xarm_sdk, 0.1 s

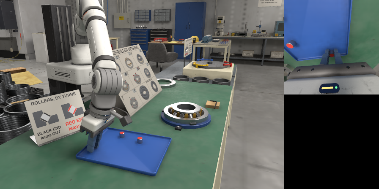R 541 -421 21, -29 -6 -96, 18 -98 0, 17. Base. Camera 1012 -834 389, -54 78 -31, 83 56 -1
arm.set_servo_cartesian([540.6, -421.0, 20.5, 179.9, 17.1, 10.5])
arm.set_gripper_position(132)
base.move(0.0, 0.0, 0.0)

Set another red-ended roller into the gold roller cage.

arm.set_servo_cartesian([540.8, -421.0, 29.2, 179.9, 17.0, 10.5])
arm.set_gripper_position(101)
